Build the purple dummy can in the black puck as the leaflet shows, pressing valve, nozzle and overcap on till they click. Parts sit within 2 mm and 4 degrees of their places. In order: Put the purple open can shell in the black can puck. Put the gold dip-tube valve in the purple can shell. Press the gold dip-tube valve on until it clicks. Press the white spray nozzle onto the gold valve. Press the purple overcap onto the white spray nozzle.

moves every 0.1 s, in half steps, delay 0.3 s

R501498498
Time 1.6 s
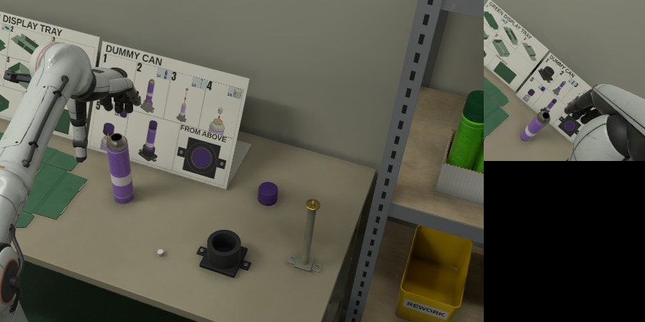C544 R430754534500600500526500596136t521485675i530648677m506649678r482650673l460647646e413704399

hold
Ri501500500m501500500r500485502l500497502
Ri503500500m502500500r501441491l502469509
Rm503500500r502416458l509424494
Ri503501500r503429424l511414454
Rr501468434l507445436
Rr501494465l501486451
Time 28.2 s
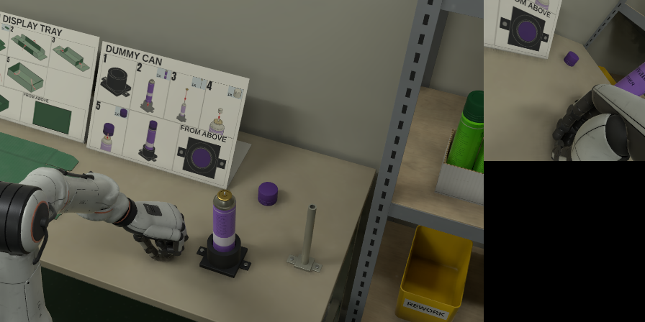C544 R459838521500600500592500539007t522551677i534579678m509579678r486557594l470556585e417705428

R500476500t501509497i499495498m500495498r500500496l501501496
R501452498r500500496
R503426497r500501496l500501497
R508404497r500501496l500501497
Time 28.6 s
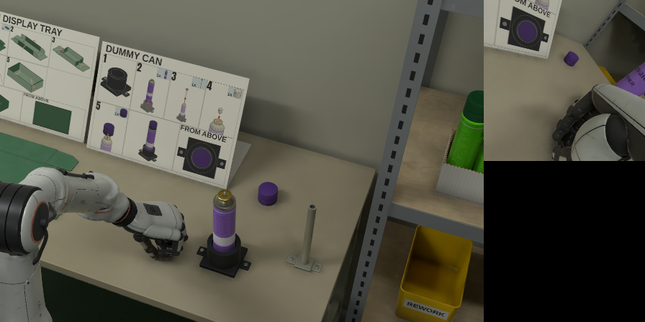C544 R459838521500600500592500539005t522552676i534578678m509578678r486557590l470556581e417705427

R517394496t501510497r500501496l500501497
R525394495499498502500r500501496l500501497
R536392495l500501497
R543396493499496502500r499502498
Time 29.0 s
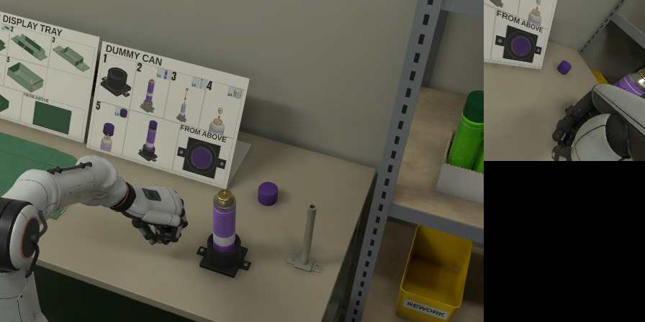C544 R460823521500600501592499539004t522552676i534577678m509578678r486558585l470558576e416704417

R549398492
R556404490498496499500
R566410491498496499500r500502499
R578424496500496500500
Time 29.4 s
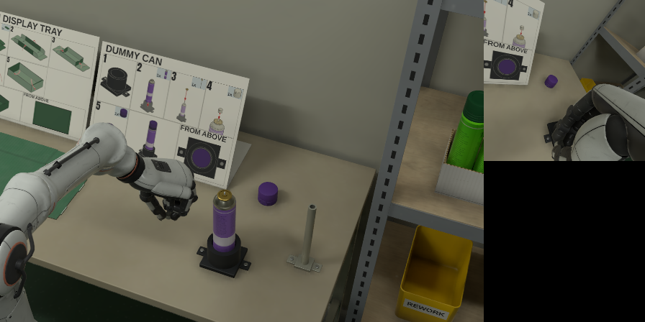C544 R467800520500600501591500540004t522552676i534577678m509578678r486559581l469559573e413704406

R591444499500496500500
R589468501
R575490502501498498500
R548504499
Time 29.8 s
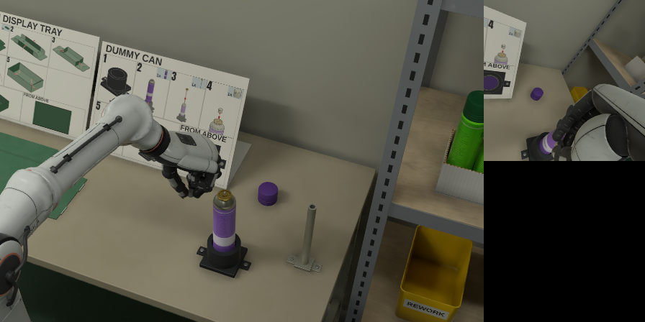C544 R481780518499600500590501543004t522552676i534577678m509578678r486561580l469559572e412704405

R520504499
R503500500501500496500
R498500499
hold
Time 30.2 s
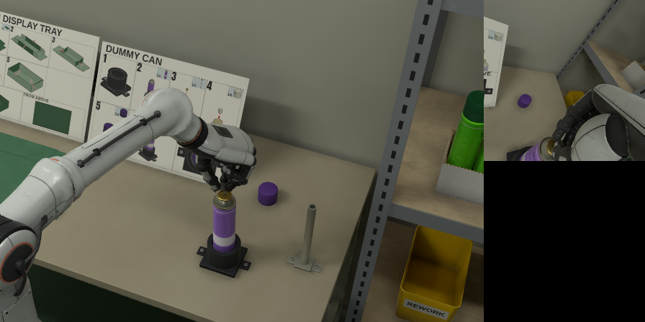C544 R497777518498600500589502545004t522552676i534577678m509578678r486561580l469559572e416704412

R498502499
R498508499
R498510499
R498510499
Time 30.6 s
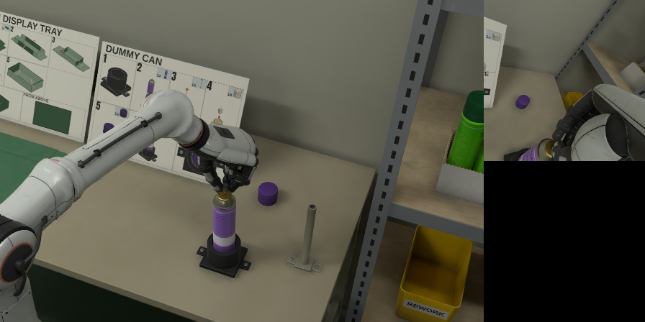C544 R498777518500600500589500545004t522552676i534577678m509578678r486561580l469559572e415704412

R498510499
R498510499
R501508498
hold
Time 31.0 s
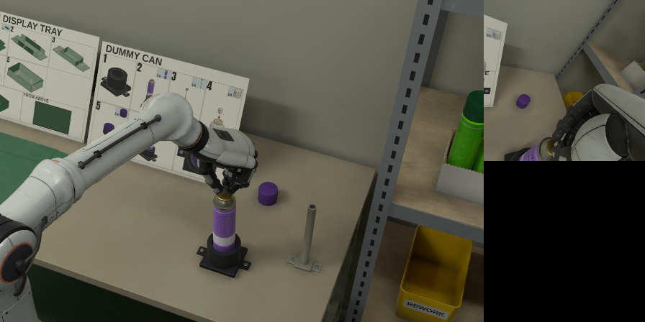C544 R498779518500600500589500545004t522552676i534577678m509578678r486561580l469559572e415704412

hold
hold
R497508497501500498500t501515496i499493498m499492497
R497512497503500497500t502520494i498490497m499490496
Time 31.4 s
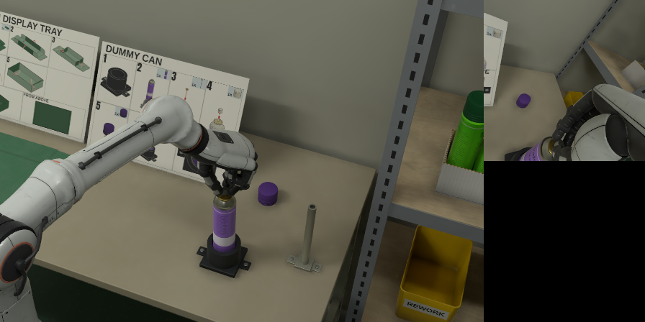C544 R498780518500600500589500545004t522552676i534577678m509578678r486561580l469559572e416704412

R495516496501500496500t502520493
R495520496501500496500i497490496
R497520497501500496500
R497522497501500496500
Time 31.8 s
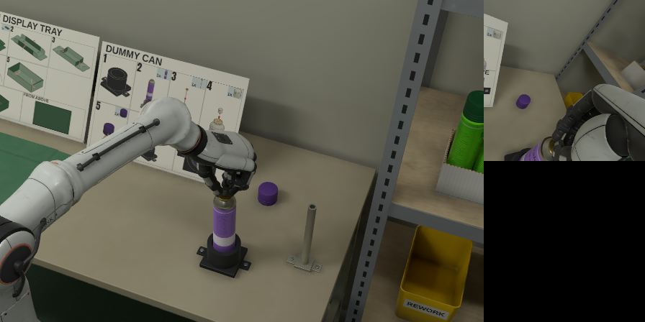C544 R498781518502600502589498545002t522553676i534577678m509577677r486561580l469559572e415704411

R497520497
hold
hold
R501502498
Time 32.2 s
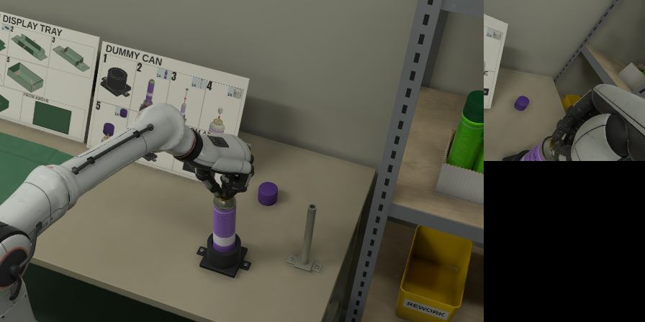C544 R497782518505600503589494545001t523554676i534577678m508576677r486561580l469559572e414703409

R501488498
R501488498
R501490498
hold
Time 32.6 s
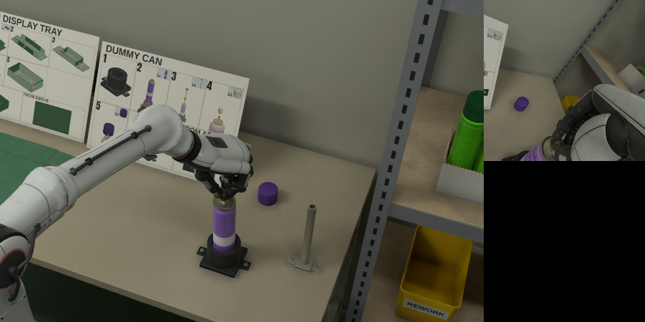C544 R497782518506600503589493545001t523554676i534577678m508576677r486561580l469559572e414704409

hold
R500504500
R500510500
R498510499
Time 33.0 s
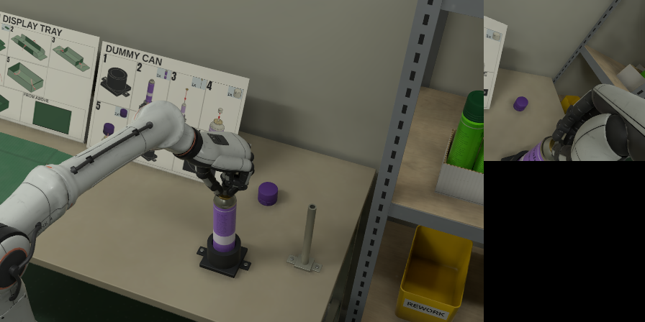C544 R498780518506600503589494545001t523554676i534577678m508576678r486561580l469559572e414704409

hold
hold
hold
R501500498t500509497i499495498m500495498
